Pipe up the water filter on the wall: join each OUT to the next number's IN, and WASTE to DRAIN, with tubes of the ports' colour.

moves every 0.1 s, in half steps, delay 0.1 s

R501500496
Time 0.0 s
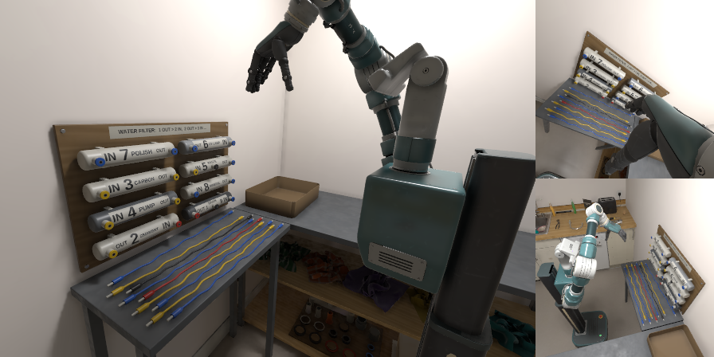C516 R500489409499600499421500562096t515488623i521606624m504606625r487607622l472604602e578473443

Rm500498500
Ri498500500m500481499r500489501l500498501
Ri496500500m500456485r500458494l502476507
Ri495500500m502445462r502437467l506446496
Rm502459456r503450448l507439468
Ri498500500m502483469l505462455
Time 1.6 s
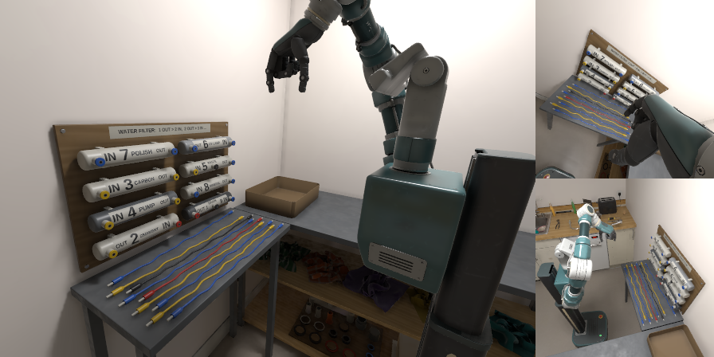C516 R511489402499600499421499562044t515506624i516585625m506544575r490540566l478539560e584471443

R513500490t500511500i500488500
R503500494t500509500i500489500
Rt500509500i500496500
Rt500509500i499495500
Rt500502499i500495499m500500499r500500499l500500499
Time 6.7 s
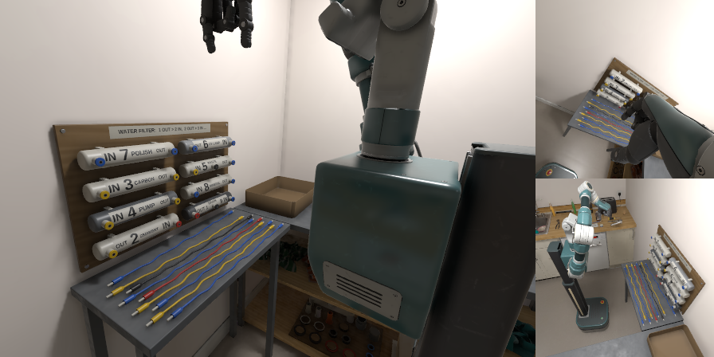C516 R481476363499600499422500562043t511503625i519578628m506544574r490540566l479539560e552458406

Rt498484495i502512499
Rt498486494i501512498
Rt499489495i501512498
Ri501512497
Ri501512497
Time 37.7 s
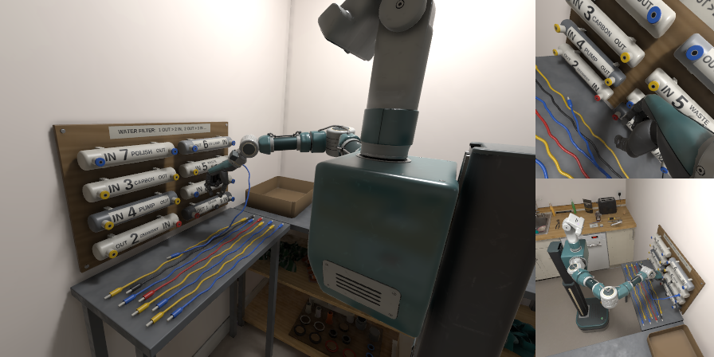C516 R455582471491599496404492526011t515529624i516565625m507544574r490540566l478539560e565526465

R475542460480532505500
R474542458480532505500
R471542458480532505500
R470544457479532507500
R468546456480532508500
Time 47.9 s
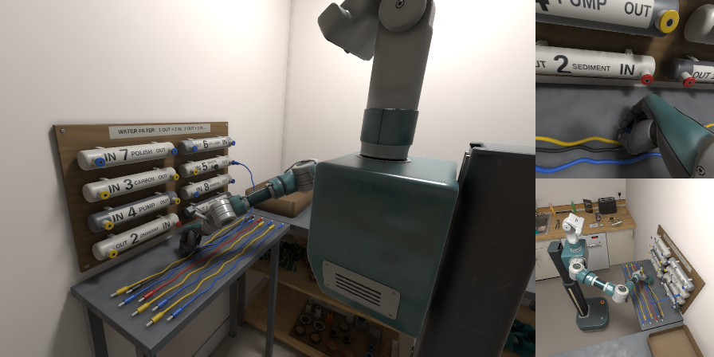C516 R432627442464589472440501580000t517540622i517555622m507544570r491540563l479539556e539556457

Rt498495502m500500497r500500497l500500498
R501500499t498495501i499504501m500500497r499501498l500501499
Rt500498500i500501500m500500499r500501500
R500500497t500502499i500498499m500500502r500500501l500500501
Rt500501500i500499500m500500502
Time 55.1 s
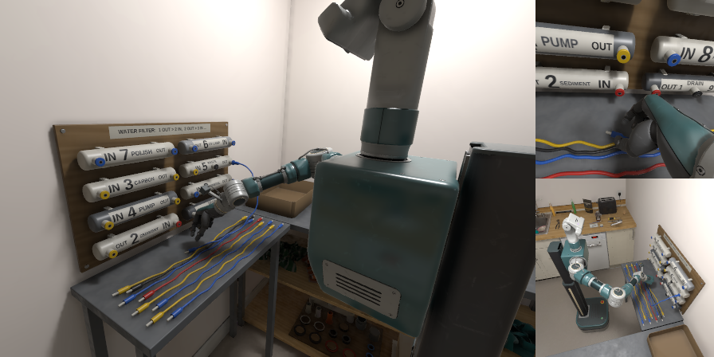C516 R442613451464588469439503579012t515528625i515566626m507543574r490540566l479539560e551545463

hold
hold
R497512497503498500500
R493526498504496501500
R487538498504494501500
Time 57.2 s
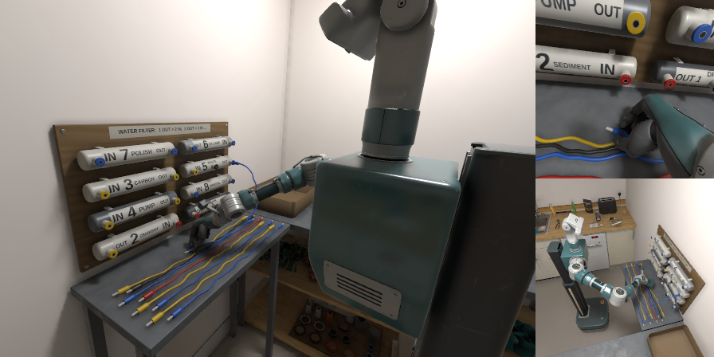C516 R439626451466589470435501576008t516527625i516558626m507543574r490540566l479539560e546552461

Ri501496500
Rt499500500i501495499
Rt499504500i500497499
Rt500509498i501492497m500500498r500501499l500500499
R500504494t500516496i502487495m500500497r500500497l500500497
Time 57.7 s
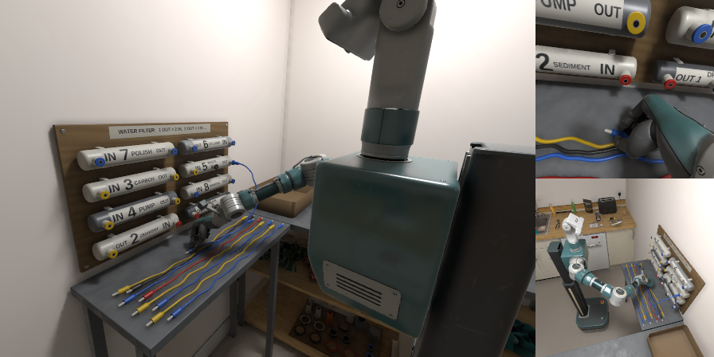C516 R438626451466589470435500576005t516527625i517551625m506543574r490540566l479539560e546552461

R501500496t500513497i502490496m500500497
R500498497t500508498i501494498m500500497r500500497l500500497
R500498497m500500497r500500497
Rt500508498i500494498r500501498l500501498
hold
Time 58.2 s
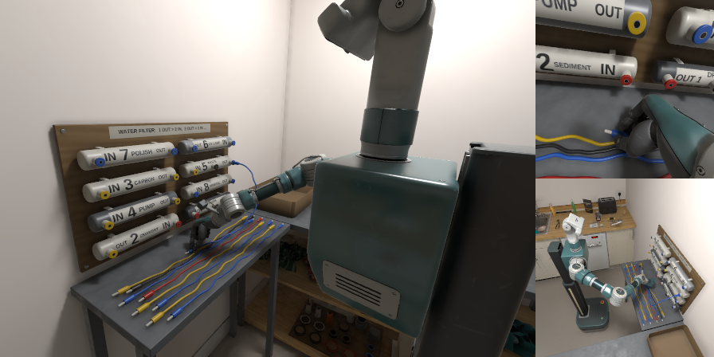C516 R438626451466589470435501576002t516529624i518550625m507543570r490540562l479539556e546552461

hold
hold
hold
R500498497t500505499i500500499m500500501r499500501l500500501
Rt500501500i499509501m500500504r500500502l500500502
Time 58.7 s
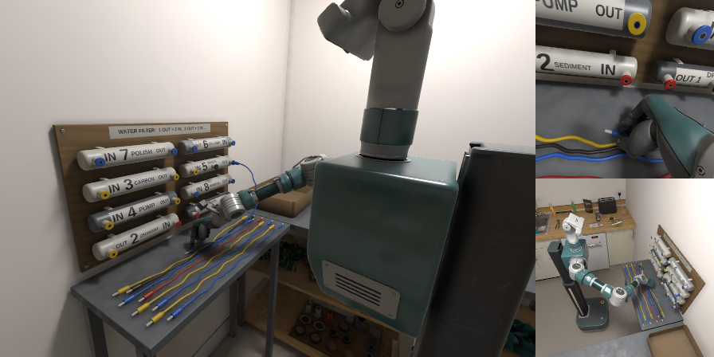C516 R438626451466589470435500576002t516530624i517549625m507543569r491541561l479540555e547552461

Rt500499500i498518501m500500505r500498503
Rt499499500i497520501r500499503l500500502
Rt499498500i499511498l500500502
Ri500502499
Rr500501501
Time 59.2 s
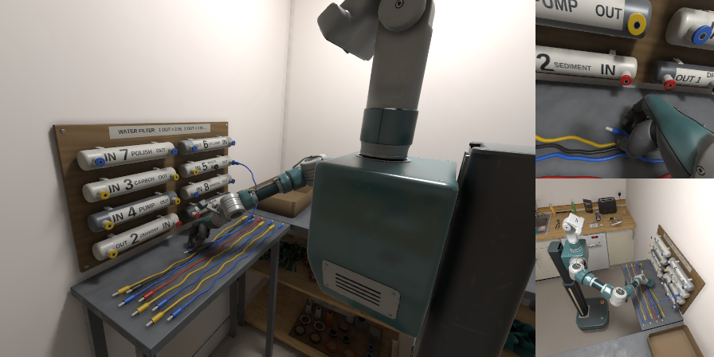C516 R438626451466589470435500576012t515529624i515567625m507543574r490539565l478540558e547552461

Rr500501501
Rl500499501
R501496499
R501488499l501499501
R501478499
R506466500
R511460503
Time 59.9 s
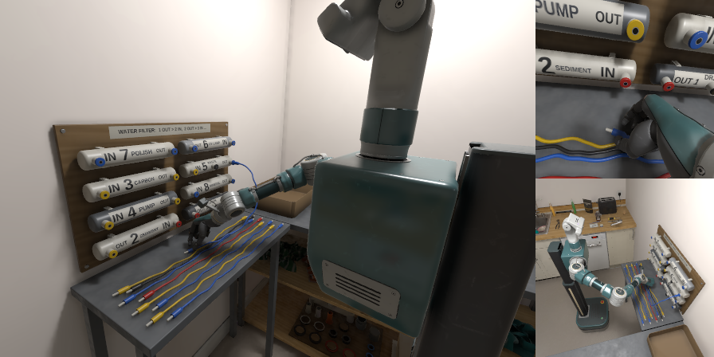C516 R439623451466589470435500576012t515528624i515566626m507543574r490540566l479539560e547551461

R520460509499500499500e524466510
R525464515497500497500
R524470516496500499500
R518480510
R510490502499500499500
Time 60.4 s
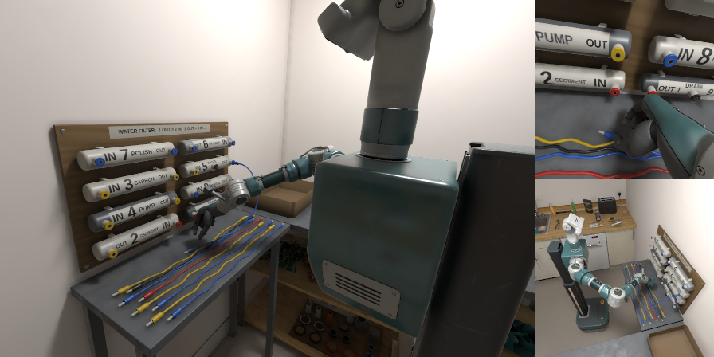C516 R444613455466589468435503576012t515528624i515566626m507543574r490540566l479539560e554543464

hold
hold
hold
R492506491t500503500i500496500
R479514481500500503500t500505500i500495500
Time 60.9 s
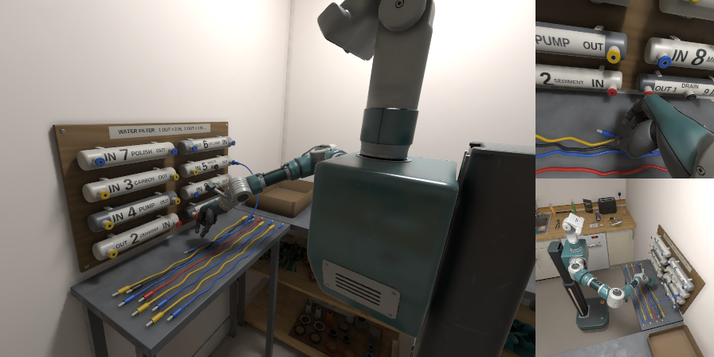C516 R445613455467589468435503576012t515528624i515566626m507543574r490540566l479539560e554543464

R468522470i500494500
R463526464499498504500t500504500i500494500
R461528462500498506500t500504500i501494500e461528485
R461530462500500506500t500504500i501494500e462526484
R472534471t500504500i501494499
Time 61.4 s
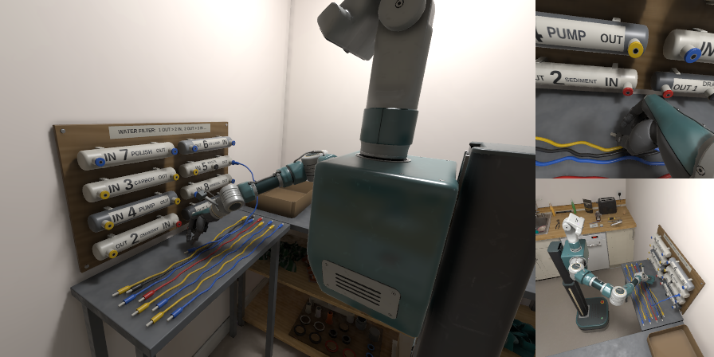C516 R436619448465588467434502576002t515534624i516557626m507543574r490540566l479539560e546548461

R483536483500500503500t500504500i501495499
R495528491t500504500
R499520496t500504500
R500510497t500505500i500499500
Rt500504499i500496499
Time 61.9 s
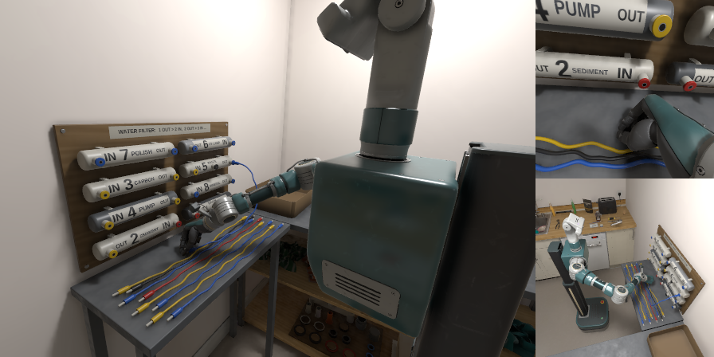C516 R432627444463587467434501576000t515539625i517552625m507543574r490540566l479539560e541555458

Rt501510496i502490496m500500498r500500498l500500498
Rt501516494i503484494m500500497r500500497
Rt501516494i502484494r500500498l501500498
Rt501509496i500491496m500500499
Rt499496499i493505499m500500502r500500501l500500501
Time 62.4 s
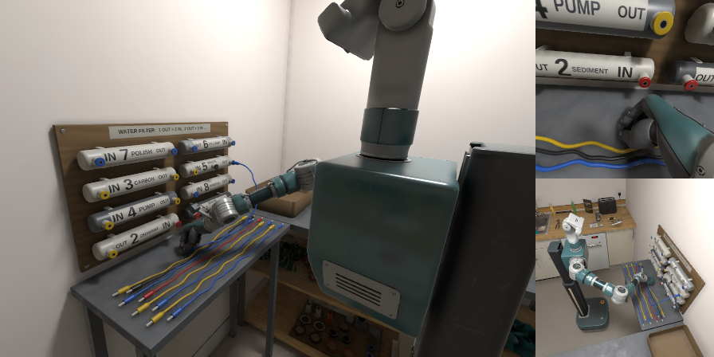C516 R432627444463587467434501576000t516542624i523549625m507543571r490540563l479539558e541555458

Rt500486501i491520503m500500503r500500502
Rt501486501i496516501l500500502
Rt501488501i498511500r500500502
Rt500493500l500500501
Ri498504499
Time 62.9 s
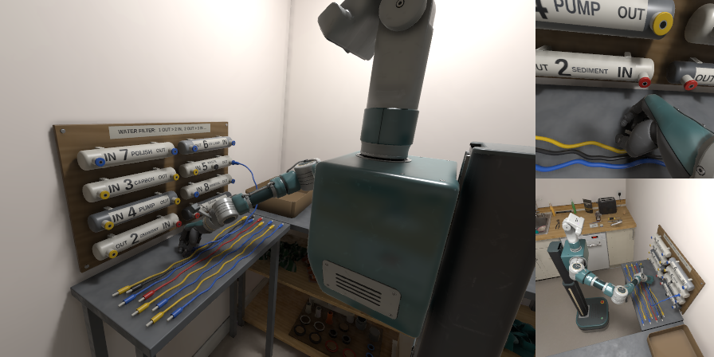C516 R432627444463587467434501576008t515530624i516563626m507543574r490540566l479539559e541555458

Rt500497501
Rt500499501
Rt500503500i500498500r500500499
Rt500510498i501490498m500500497r500500497l500500498
Rt501516496i503485496l501500497
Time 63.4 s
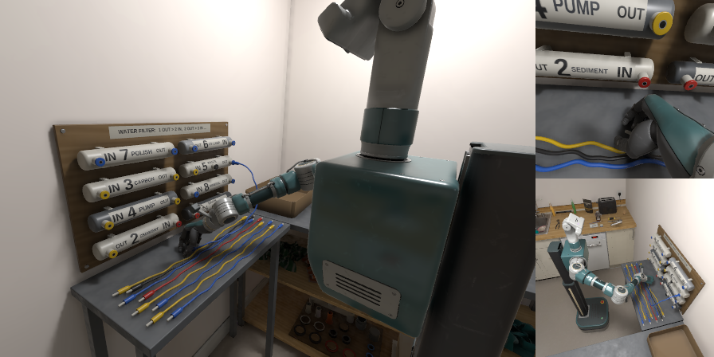C516 R432627444463587467434501576012t516527624i515565625m507543574r490540566l479539560e541555458

Ri502487496m500500497r500500497
R501498496t499493502i499508503m499500502r500500502l500500502
R504498496501502501500i498512504r500500502l500500502
Rm500500502
Rt499495501m500500501r500500501
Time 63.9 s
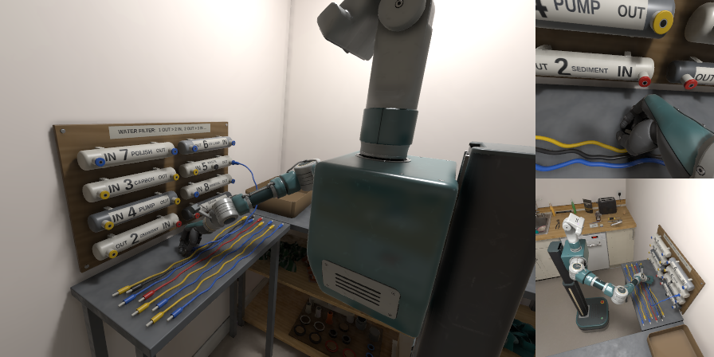C516 R432627444462587468435500576004t516533624i516561625m506543573r490540565l479539559e541556458

R500500497m500500501
R500498497t499496500i499503500
Ri499503500
Rt499497500i499502500
Ri500501500
Ri500499500
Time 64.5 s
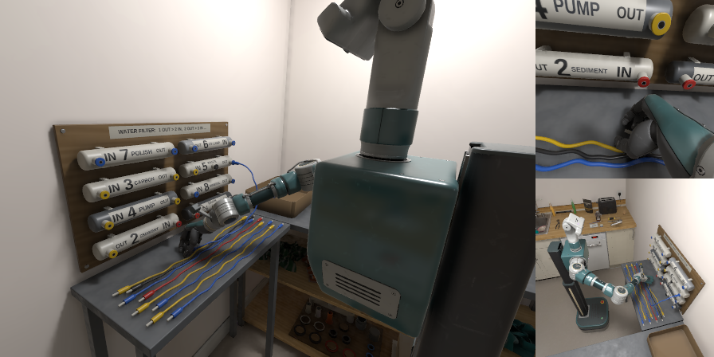C516 R432627444462587468435500576012t515527624i515565625m506544574r490540566l479539559e542556458

Ri500499500
hold
Rt500500501
Ri500501500
Rt500501500
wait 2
R504498501
R508498506t500501500
R513498510
R515498513
R520498515
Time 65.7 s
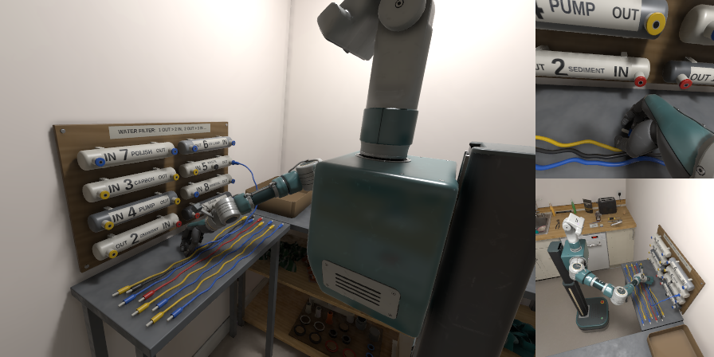C516 R434627446462587468435500576011t515528625i515565625m506544574r490540566l479539559e543555459

R521498516
R517500514
R513500510
R507502504
hold
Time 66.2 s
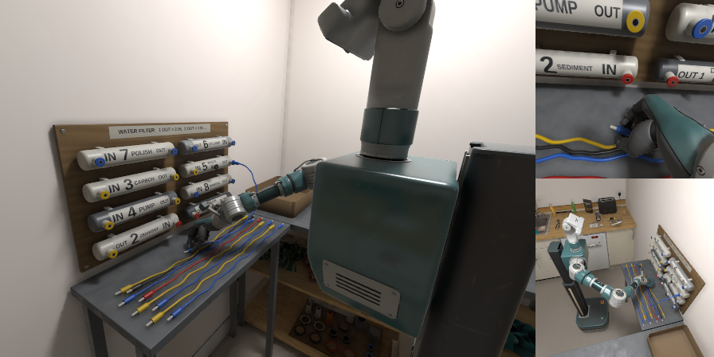C516 R438626450462587468435500576011t516529625i515565625m506544574r490540566l479539559e548555461

R501502499
Rt498500500
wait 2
R501502499500502500500t498505500i500495500
R503500500500506500500
Rt498506500i500495500
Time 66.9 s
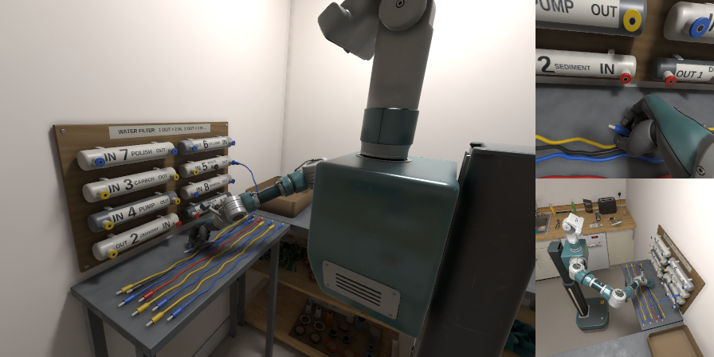C516 R438627450462587468436500577008t516530625i515563626m506544574r490540566l479539559e548555461

Rt499506500i501494500
Rt500506500i501494500
Rt500504499i501497499
Rt500510496i501492496m500500498r500500499l500500499
Rt501515494i502486494m500500497r500500497l500500497
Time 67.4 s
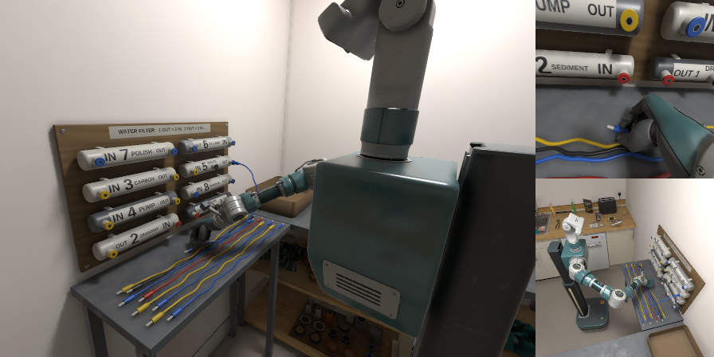C516 R439627451461587468437500578002t516534625i516559626m506544574r490540566l479539559e549555461

Rt500512496i501489496m500500497l501500497
Rt500507498i501493498m500500497r500500497
R501496496m500500497r500500497l501501498
R501494496m500500497l500500498
R500492497m500500497r500500497l500500498
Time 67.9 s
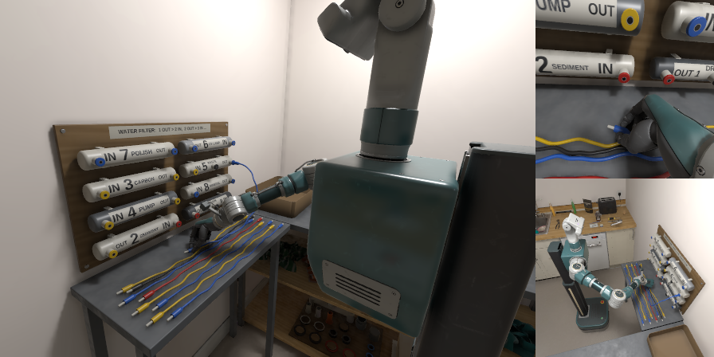C516 R439627451461587468437500578002t516535625i516559625m506544570r491540561l479539555e549555461

hold
Rm500500497r499501498l500501498
hold
Rt500509497i501491497m500500497l500501499
Rt501513496i502488496r500501499l500501499
R500498497m500501498r500501498
